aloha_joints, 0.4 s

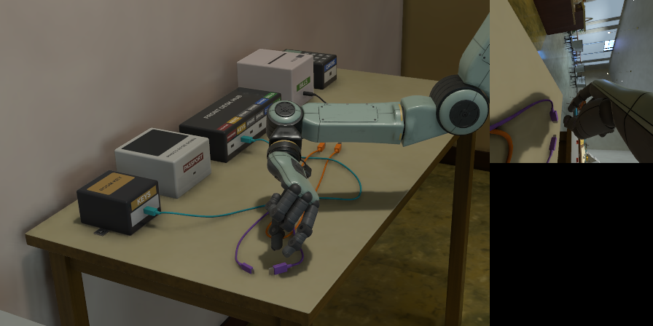R joints 3 22 71 65 -88 -137, 654 183 54, 53 51 -67, -53 82 21, 0, tips 27 59 144, 27 94 150, 7 49 77, -13 45 71. Torso joints 665. Base. Camera 746 1461 805, -3 -91 -42, -100 6 -5
[0.059, 0.384, 1.238, 1.142, -1.538, -2.393, 0.00, 0.027, 0.059, 0.144, 0.027, 0.094, 0.150, 0.007, 0.049, 0.077, -0.013, 0.045, 0.071, 0.665, 0.000, 0.000, 0.000]

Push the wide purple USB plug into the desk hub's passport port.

[0.053, 0.392, 1.197, 1.147, -1.533, -2.435, 0.00, 0.027, 0.059, 0.144, 0.027, 0.094, 0.150, 0.007, 0.049, 0.077, -0.013, 0.045, 0.070, 0.665, 0.000, 0.000, 0.000]
